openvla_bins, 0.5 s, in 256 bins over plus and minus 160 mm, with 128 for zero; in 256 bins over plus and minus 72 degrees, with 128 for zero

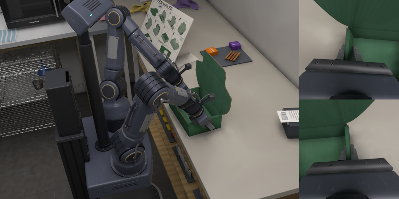R 268 117 1613, 57 54 62, 32 55 -77, 9. L 195 -16 1777, 56 55 62, 32 55 -77, 24. Base. Camera 1109, -7 -79 -60

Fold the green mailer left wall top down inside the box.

128 128 128 128 128 128 0 127 126 131 128 128 128 1 128 128 128
